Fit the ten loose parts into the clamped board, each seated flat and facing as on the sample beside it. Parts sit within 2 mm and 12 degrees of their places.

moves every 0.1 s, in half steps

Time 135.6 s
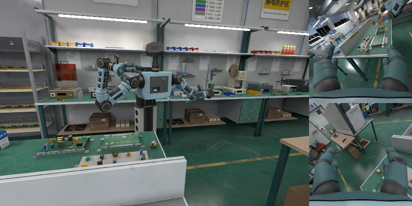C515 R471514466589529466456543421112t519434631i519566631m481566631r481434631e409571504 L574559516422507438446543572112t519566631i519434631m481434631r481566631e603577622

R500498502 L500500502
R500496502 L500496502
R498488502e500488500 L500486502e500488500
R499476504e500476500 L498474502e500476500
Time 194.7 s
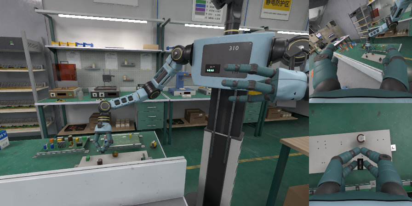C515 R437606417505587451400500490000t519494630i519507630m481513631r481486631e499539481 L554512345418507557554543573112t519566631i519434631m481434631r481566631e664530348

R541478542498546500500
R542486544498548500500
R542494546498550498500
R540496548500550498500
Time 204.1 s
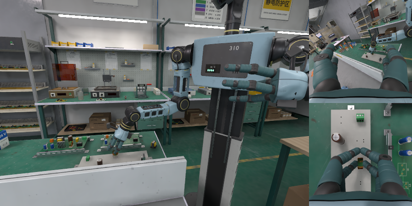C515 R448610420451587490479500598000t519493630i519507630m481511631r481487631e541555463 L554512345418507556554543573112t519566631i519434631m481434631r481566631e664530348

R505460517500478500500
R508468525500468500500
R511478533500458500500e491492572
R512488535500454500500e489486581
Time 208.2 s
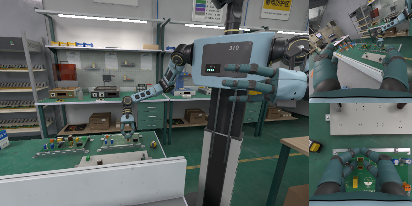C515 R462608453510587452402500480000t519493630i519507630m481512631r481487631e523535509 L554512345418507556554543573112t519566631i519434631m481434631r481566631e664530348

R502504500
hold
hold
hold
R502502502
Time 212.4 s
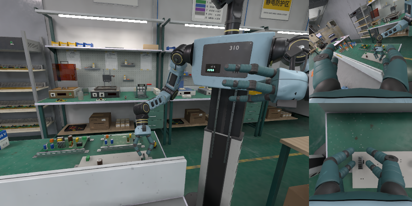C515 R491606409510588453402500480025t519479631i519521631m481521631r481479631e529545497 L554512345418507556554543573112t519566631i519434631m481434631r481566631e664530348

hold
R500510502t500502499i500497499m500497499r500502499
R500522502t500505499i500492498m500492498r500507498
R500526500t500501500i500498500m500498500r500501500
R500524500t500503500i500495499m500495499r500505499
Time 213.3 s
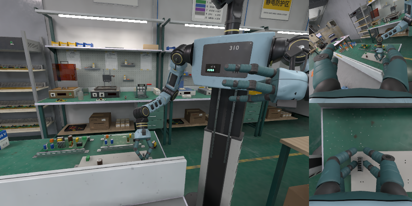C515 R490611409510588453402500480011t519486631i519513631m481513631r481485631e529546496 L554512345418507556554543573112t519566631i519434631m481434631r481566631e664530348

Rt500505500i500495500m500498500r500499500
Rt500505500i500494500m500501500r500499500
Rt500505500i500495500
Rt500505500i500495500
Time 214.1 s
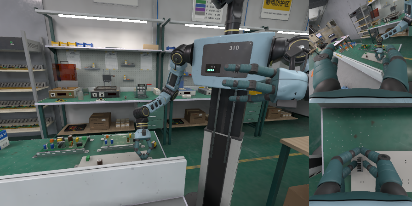C515 R490611409510588453402500480000t519493630i519506631m481511631r481485631e529546495 L554512345418507556554543573112t519566631i519434631m481434631r481566631e664530348

hold
R500496502
R500490502
R500480502i500496498
R500470502
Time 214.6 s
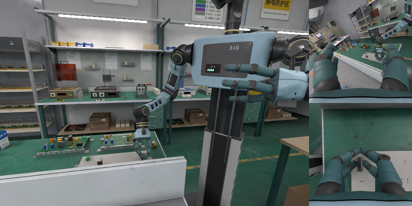C515 R490610409510588453402500480000t519493631i519506631m481511632r481485631e529546496 L554512345418507556554543573112t519566631i519434631m481434631r481566631e664530348

R495458507500506500500t500502499
R486450514500516500500
R474450525500528500500
R465456534500538500500
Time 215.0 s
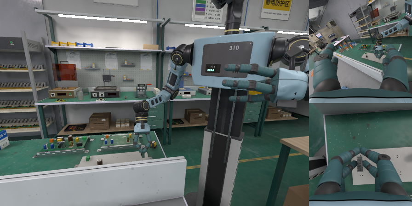C515 R488603411506588452401500488000t519493631i519506631m481511632r481485631e530544498 L554512345418507556554543573112t519566631i519434631m481434631r481566631e664530348

R458466539500544500500
R454478544500548500500
R452488544500548500500
R453496546500550500500
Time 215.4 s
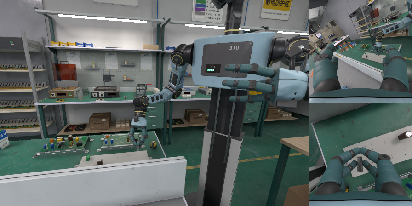C515 R481598417495588452401500511000t519493631i519506631m481511632r481485631e536544500 L554512345418507556554543573112t519566631i519434631m481434631r481566631e664530348

R455498546500550502500
R455500546500550502500
R455498546500550502500i500497498
R453500546500550500500
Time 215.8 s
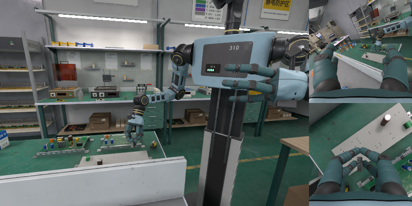C515 R472598426480588456409500542000t519493631i519506631m481511632r481485631e541545499 L554512345418507556554543573112t519566631i519434631m481434631r481566631e664530348

R453500548500550500500
R455500548500550500500
R455498548500550500500
R455498548502550502500
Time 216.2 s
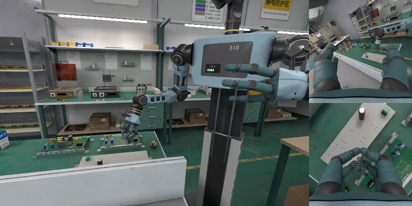C515 R464598434468588464426501567000t519493630i519506630m481511632r481485631e545546495 L554512345418507556554543573112t519566631i519434631m481434631r481566631e664530348

R455498548502550502500
R455500548500552502500
R455502548500552500500
R455506548500550500500
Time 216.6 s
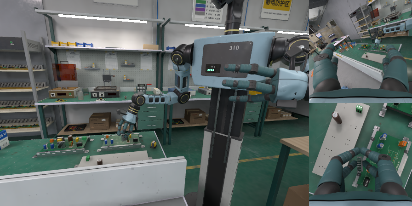C515 R455598442459588475449501586000t519493630i519506630m481511632r481485631e547549489 L554512345418507556554543573112t519566631i519434631m481434631r481566631e664530348

R459514545502548500500
R462522543502544500500e491514469
R469528535500536502500
R478530526500526502500
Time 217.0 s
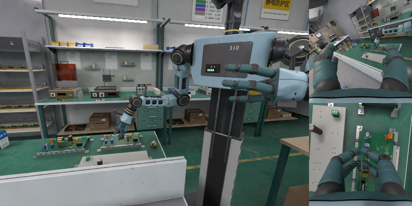C515 R448601449454588487473500596000t519493630i519506630m481511632r481485631e545552483 L554512345418507556554543573112t519566631i519434631m481434631r481566631e664530348

R486526516500516502500
R493520509
hold
hold
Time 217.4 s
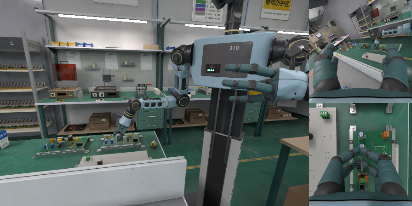C515 R447605451453588490480500598000t519493630i519506630m481511632r481485631e545552481 L554512345418507556554543573112t519566631i519434631m481434631r481566631e664530348

R502500500
hold
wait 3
R501502504500504500500
R501504504500506500500
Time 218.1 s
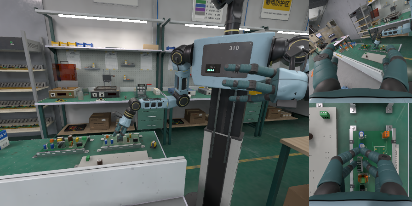C515 R447606451453588490480500598000t519493630i519506630m481511632r481485631e545552481 L554512345418507556554543573112t519566631i519434631m481434631r481566631e664530348

R501504504500506500500
R500504502
R500506502
R500506502
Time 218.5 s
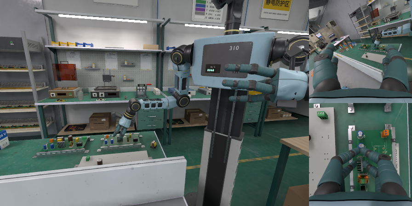C515 R447606451452588492482500598000t519493630i519506630m481511632r481485631e545553480 L554512345418507556554543573112t519566631i519434631m481434631r481566631e664530348

hold
hold
hold
R500498502
R502492502
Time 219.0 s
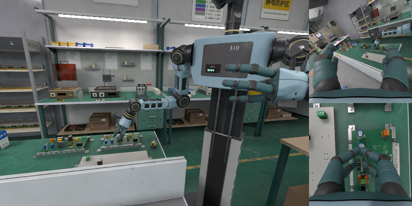C515 R447607451452588492482500598000t519493630i519506630m481511632r481485631e545553480 L554512345418507556554543573112t519566631i519434631m481434631r481566631e664530348

hold
R500496502
R500502502
R500504502
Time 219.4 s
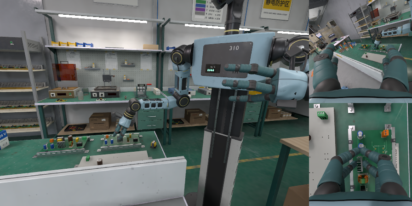C515 R447606451452588492483500598000t519493630i519506630m481511632r481485631e545553480 L554512345418507556554543573112t519566631i519434631m481434631r481566631e664530348

R502506502
R502506502
hold
hold
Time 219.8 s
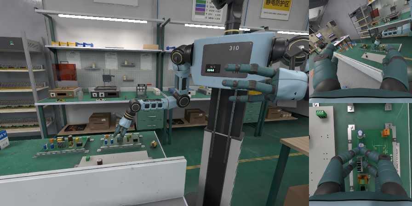C515 R447607452452588492482500598000t519493630i519506630m481511632r481485631e545553480 L554512345418507556554543573112t519566631i519434631m481434631r481566631e664530348

hold
R500502502
R500506502
Rt500498500i500501500m500497498r500504499
Rt500491501i500509501m500503499r500500499
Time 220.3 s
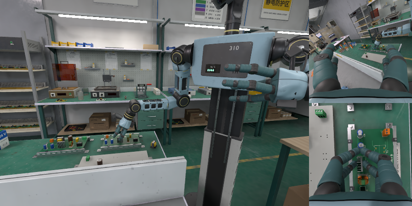C515 R447608452452588492482500598000t519493630i519506630m481511632r481485631e545553480 L554512345418507556554543573112t519566631i519434631m481434631r481566631e664530348

Rt500487501i500513501m500507500r500496500
Ri500512501m500508500
Rt500494500i500508500m500506500r500496500
Rr500498500
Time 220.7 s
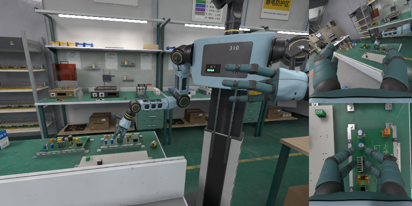C515 R447608452452588492482500598022t519480631i519518631m481518632r481482631e545553480 L554512345418507556554543573112t519566631i519434631m481434631r481566631e664530348

Rm500501500
Rt500501500i500499500
Ri500499500
hold
R500494502
R500486502
R500474502
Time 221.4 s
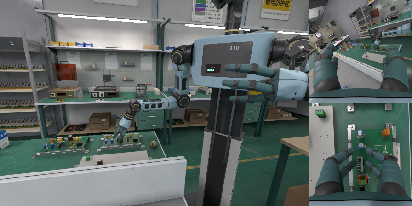C515 R447607452452588492482500598021t519481631i519519631m481519632r481481631e545553480 L554512345418507556554543573112t519566631i519434631m481434631r481566631e664530348

R500466498
R492466489
R480470475498500502500t500494500i500506500m500505500r500495500
R463478457499500504500t500493500i500507500m500507500r500493500
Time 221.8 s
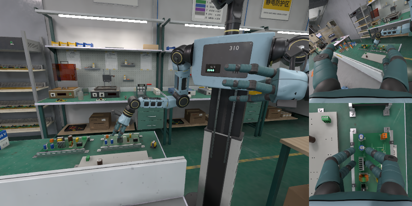C515 R445602450452587491482500598023t519480631i519519631m481520632r481480631e544553479 L554512345418507556554543573112t519566631i519434631m481434631r481566631e664530348

R450486441499498506500e450508468
R440494431499498508500e441506461
R435498423497498509500e438504455
R435506421497498509500
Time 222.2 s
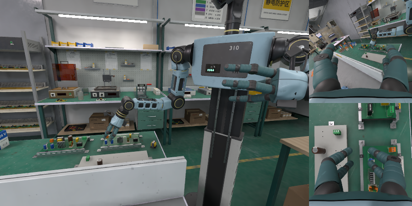C515 R436601439449585491482500598035t519474631i519526631m481526632r481474631e535554473 L554512345418507556554543573112t519566631i519434631m481434631r481566631e664530348

R435512421498498511500
R435526421498498511500
R435536421498498511500
R437540425497498509500
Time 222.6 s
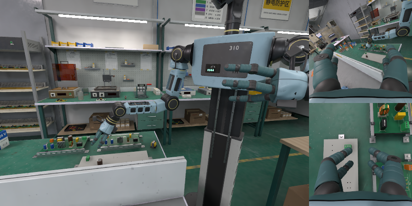C515 R424604425445583489481500598035t519474631i519526631m481526632r481474631e524553462 L554512345418507556554543573112t519566631i519434631m481434631r481566631e664530348

R444538430497498509500
R454528443
R467520459499498506500
R480510477
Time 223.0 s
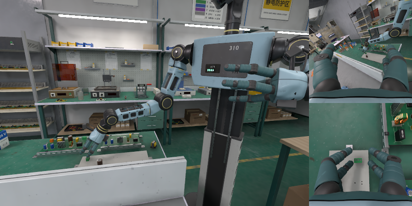C515 R416610415442581488480500598035t519474631i519526631m481526632r481474631e515550454 L554512345418507556554543573112t519566631i519434631m481434631r481566631e664530348

hold
hold
hold
hold
R502508500t500503499i500496499m500495499r500504499
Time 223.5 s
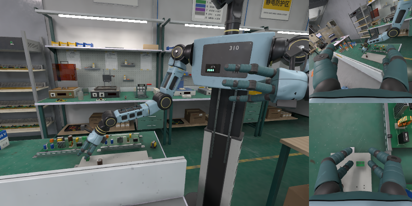C515 R414611413441580488479500598035t519474631i519526631m481526632r481474631e514550452 L554512345418507556554543573112t519566631i519434631m481434631r481566631e664530348

R502516500t500506498i500491498m500490497r500509498
R502520502t500502500i500497500m500496499r500503500
R502520502t500505499i500493498m500493498r500507498
R500514502t500508501i500493501m500498501r500507501
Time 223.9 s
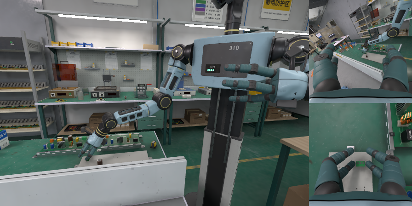C515 R414614413441580488479500598026t519478630i519520630m481520630r481479630e513549452 L554512345418507556554543573112t519566631i519434631m481434631r481566631e664530348

R500510502t500509501i500497501r500508501
Rt500503501i500498501m500503501r500497501
Rt500503500i500497500
Rt500502499i500496499m500495499r500505498
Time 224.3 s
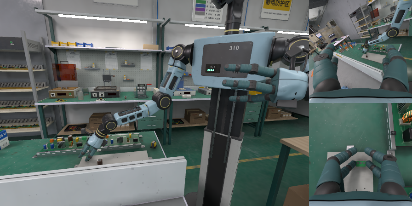C515 R414615413441580488480500598015t519485631i519516631m481520631r481481631e513549451 L554512345418507556554543573112t519566631i519434631m481434631r481566631e664530348

Rt500506498i500491497m500489497r500513497
Rt500508497i500488496m500485496r500517495
Rt500500501i500500501m500499500r500501500
Rt500501500i500499500m500494498r500505498
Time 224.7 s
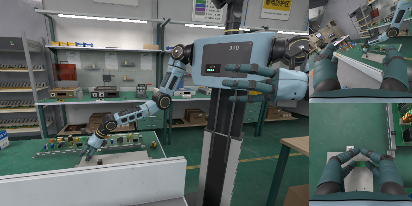C515 R414615413441580488479500598000t519492629i519507628m481518631r481483631e513549452 L554512345418507556554543573112t519566631i519434631m481434631r481566631e664530348

Rt500502499i500497498m500489496r500510496
R502496502t500505497i500493496m500487495r500512495
R502492502t500504498i500494497m500488496
R502486502
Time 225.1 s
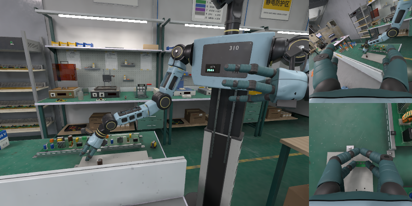C515 R414615413441580488479500598000t519493628i519506627m481518630r481483631e513549452 L554512345418507556554543573112t519566631i519434631m481434631r481566631e664530348

R502476500t500496501i500505502m500497499r500503499
R505464507498496500500e507506519
R513450516500490500500t500497501e516512538
R525442532500478500500t500502500i500498500m500492498r500508498
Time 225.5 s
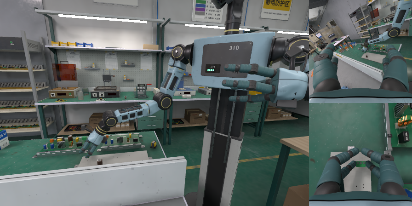C515 R415610414441580486478500597004t519490629i519510629m481519631r481483631e515550455 L554512345418507556554543573112t519566631i519434631m481434631r481566631e664530348

R540438546500468500500t500505498i500493497m500488496r500512496
R552442558500458500500
R559452565500452500500t500503499m500488496
R561466567500450500500t500499501i500500501m500492498r500507498
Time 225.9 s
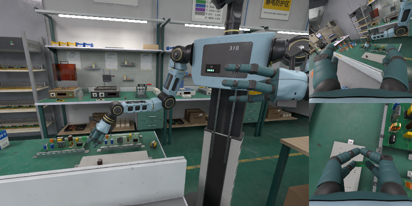C515 R421601421444580477461500592000t519493628i519506628m481518630r481483631e521553470 L554512345418507557554543573112t519566631i519434631m481434631r481566631e664530348

R562482569500448500500t500496502i500505502m500497499r500503499
R562490569500448500500
R562496569498448500500t500501499i500499499m500492497r500508497
R562498569498448500500t500505498i500493497m500488496r500512496
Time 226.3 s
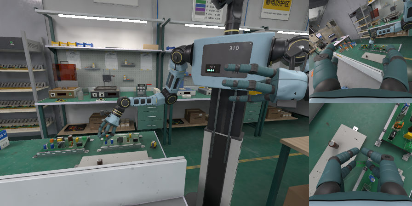C515 R432598432453580462436499577004t519490630i519509629m481519631r481483631e527549489 L554512345418507557554543573112t519566631i519434631m481434631r481566631e664530348

R562498571500450498500i500493497
R562498571500450498500t500503499m500488496
R562498571500450500500t500499500i500501500m500492497r500507497
R562498571498448500500t500496501i500505502m500497499r500503499
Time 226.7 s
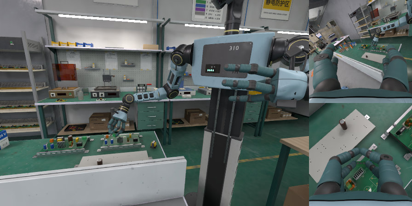C515 R444597444469580448414500551000t519493629i519506628m481518630r481483631e531542502 L554512345418507556554543573112t519566631i519434631m481434631r481566631e664530348

R562500571500448500500
R562500573500448500500t500499501i500502501m500495499r500505499
R562502573500450500500t500504499i500495498m500489497r500510497
R562508573500450500500t500505498i500492497m500488496r500512496
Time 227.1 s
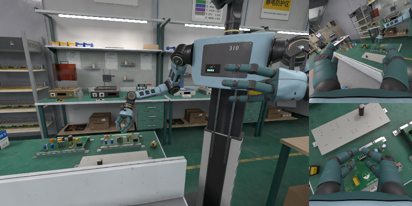C515 R454597454483580442404500527004t519490630i519510629m481519630r481482631e534535511 L554512345418507556554543573112t519566631i519434631m481434631r481566631e664530348

R562514573500450500500i500493497m500488496
R560526569500450500500i500496498
R558538568500454498500t500497502i500505502m500497499r500503499
R550544559500460498500
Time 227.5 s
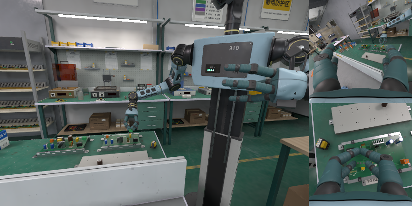C515 R466601468502580440400499495000t519492629i519506628m481518630r481483631e535532514 L554512345418507556554543573112t519566631i519434631m481434631r481566631e664530348

R542544546500468498500
R527536532500478500500t500501499i500498499m500492497r500508497
R515528518t500505498i500493497m500488496r500512496
R507516507502494500500
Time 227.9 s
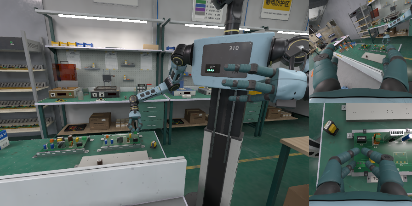C515 R471608474512579440402500480000t519492629i519508628m481518630r481483631e534532514 L554512345418507556554543573112t519566631i519434631m481434631r481566631e664530348

Rr500512496
R502502500t500499500i500501500m500493498r500508498
Rt500496501i500504501m500497499r500503499
hold
